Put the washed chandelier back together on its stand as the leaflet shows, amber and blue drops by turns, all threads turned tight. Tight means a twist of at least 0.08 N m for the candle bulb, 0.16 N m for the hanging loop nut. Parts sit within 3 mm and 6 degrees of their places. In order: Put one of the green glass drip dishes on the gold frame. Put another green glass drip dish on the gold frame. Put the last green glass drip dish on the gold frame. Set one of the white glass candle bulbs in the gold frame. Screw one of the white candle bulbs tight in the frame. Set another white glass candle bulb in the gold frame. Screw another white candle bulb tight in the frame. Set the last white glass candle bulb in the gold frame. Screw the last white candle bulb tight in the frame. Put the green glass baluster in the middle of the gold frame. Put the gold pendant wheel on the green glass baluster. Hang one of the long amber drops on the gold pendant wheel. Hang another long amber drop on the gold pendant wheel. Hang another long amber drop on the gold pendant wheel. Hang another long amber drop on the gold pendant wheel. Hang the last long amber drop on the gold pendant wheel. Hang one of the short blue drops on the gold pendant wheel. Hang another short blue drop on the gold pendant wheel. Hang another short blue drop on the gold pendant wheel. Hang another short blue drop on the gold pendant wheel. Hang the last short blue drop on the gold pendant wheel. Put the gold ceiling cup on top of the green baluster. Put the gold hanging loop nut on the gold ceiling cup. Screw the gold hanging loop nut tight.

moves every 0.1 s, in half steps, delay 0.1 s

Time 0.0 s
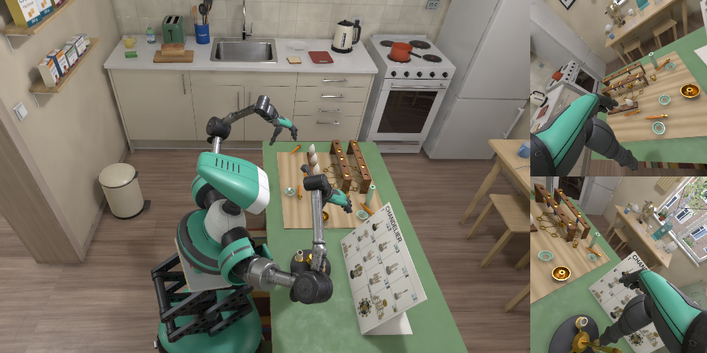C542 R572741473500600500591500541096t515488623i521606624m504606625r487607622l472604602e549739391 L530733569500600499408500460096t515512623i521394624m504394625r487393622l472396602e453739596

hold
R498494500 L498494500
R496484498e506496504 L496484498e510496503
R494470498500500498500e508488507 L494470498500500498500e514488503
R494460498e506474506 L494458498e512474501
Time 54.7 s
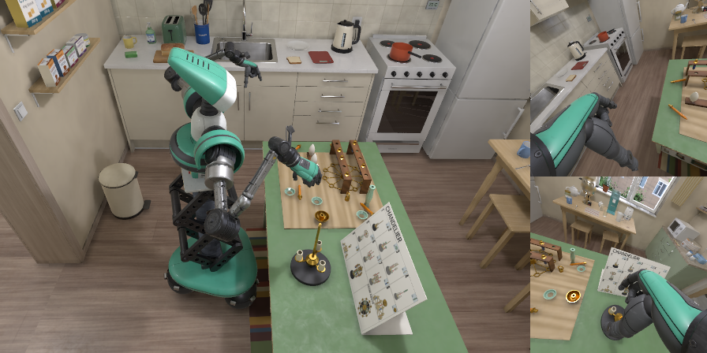C542 R549719490506597525597500477046t515505625i515588626m506544574r490541566l479539560e474729441 L492722684519596481432499427071t515512623i515396624m506456574r490460566l479461559e389715676

hold
hold
hold
hold
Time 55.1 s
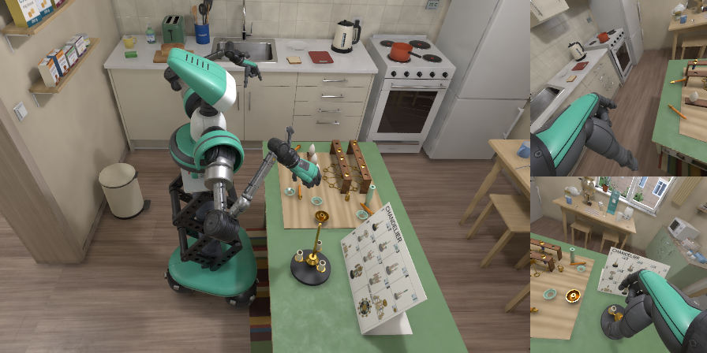C542 R548719489506597525597500477046t515505625i515588626m506544574r490541566l479539560e474729441 L492721682519596481432500427071t515512623i515396624m506456574r490460566l479461559e389715676

R496496502
R492498499
R495518507504498498500
R500542520510494499500
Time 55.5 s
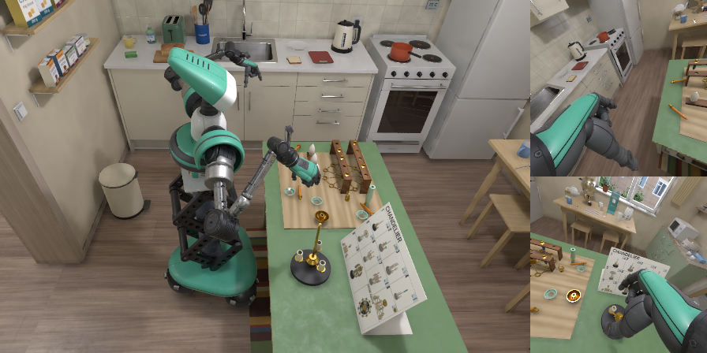C542 R547720490506596526597499478046t515505625i515588626m506544574r490541566l479539560e473730441 L492721683519596481432500427071t515512623i515396624m506456574r490460566l479461559e389715676

R509562531521490496500
R514570538529488495500
R517576542535486494500
R519578544537484494500
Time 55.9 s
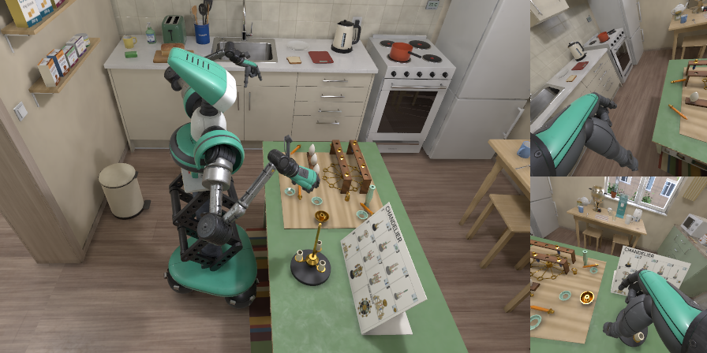C542 R550733498506590543599500485046t515505625i515588626m506544574r490541566l479539560e465740443 L492721683519596481432499427071t515512623i515396624m506456574r490460566l479461559e389715676

R525582547537484496500e456540517
R528584552537482496500e468528514
R534588556534480498500
R537588561530480499500
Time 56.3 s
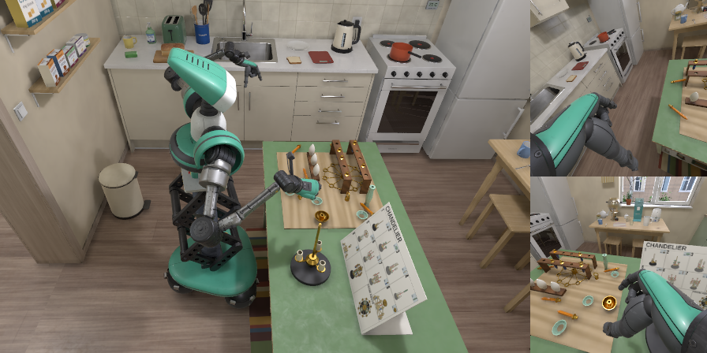C542 R555750509501577564600500499046t515505625i515588626m506544574r490541566l479539560e459746446 L491722683519596481432499427071t515512623i515396624m506456574r490460566l479461559e389715676

R541588565522480501500
R541586567514480500500
R542584569504480498500
R542580569496480500500
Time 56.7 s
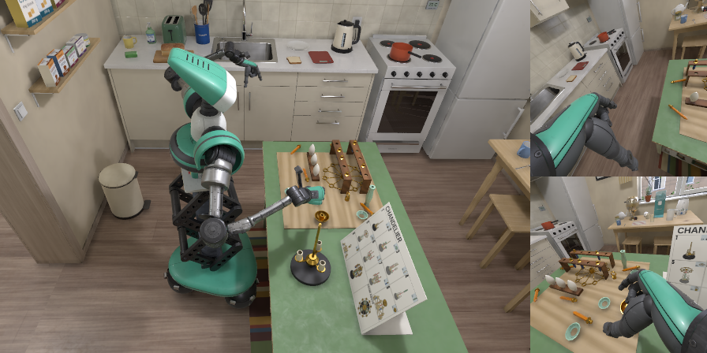C542 R563767523490569571599500514046t515505625i515588625m506544574r490541566l479539560e470745445 L492721683519596481432500427071t515512623i515396624m506456574r490460566l479461559e389715676

R538566559492484497500
R529550546490488497500e581432495
R524542535490492497500e566454504
R527542531488492497500e552514522
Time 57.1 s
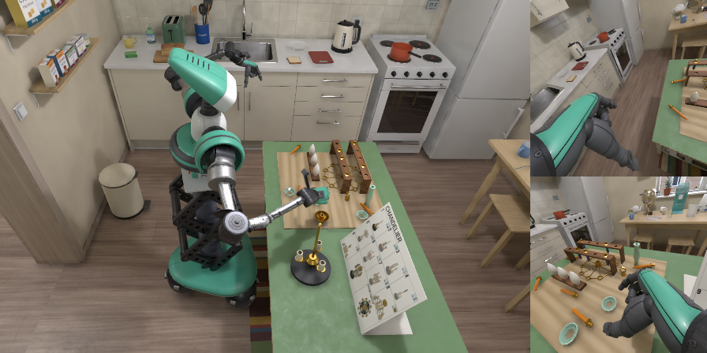C542 R569778534483574566597500524046t515505625i515588625m506544574r490541566l479539560e487733444 L492721683519596481432500427071t515512623i515396624m506456574r490460566l479461559e389715676

R535554544485490494500e545582547
R539562561481486494500e551600566
R535564560483486494500e547580566
R527556549487490494500
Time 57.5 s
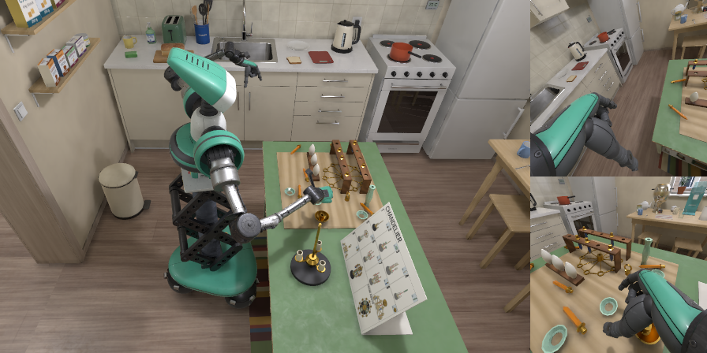C542 R576791544480581556594501533046t515505625i515588626m506544574r490541566l479539560e496750456 L492721682519596481432500427071t515512623i515396624m506456574r490460566l479461559e389715676

R515542530493496495500
R506530517
R503516506498500498500
hold
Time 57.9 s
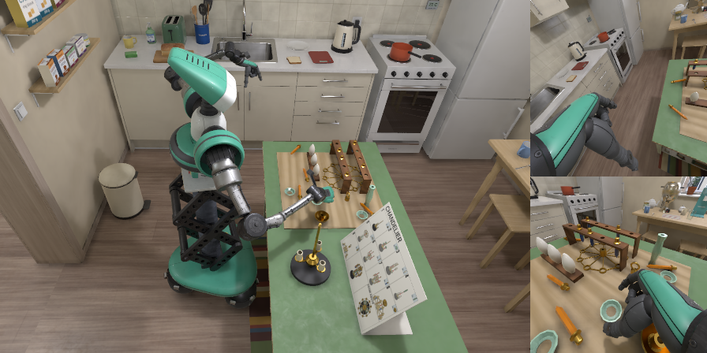C542 R578798549480583552594500535046t515505625i515588626m506544574r490541566l479539560e499755461 L491721683519596481432500427071t515512623i515396624m506456574r490460566l479461559e389715676

hold
hold
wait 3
R500510500
R500522502
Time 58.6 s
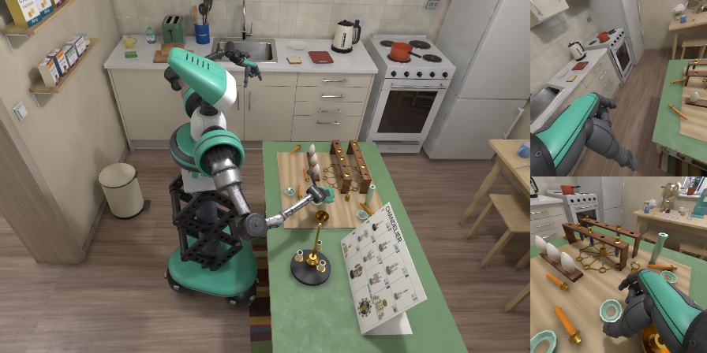C542 R578798549481583552594500535046t515505625i515588626m506544574r490541566l479539560e499756461 L492721683519596481432499427071t515512623i515396624m506456574r490460566l479461559e389715676

R499536506
R501542508
R499542508
R497536508
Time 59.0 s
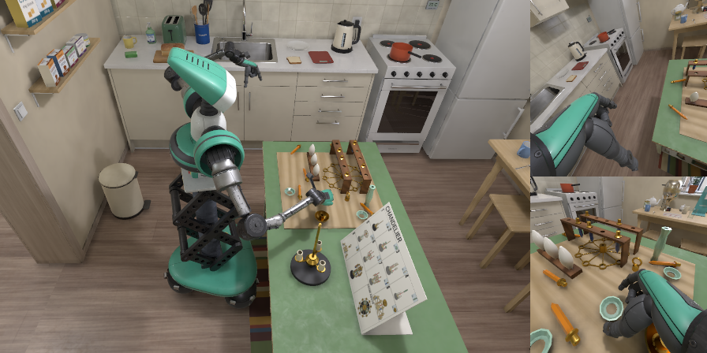C542 R578805550480583552593500535046t515505625i515588626m506544574r490541566l479539560e498759464 L492721683519596481432499427071t515512623i515396624m506456574r490460566l479461559e389715676

R497528508
R497522506
hold
R500504502
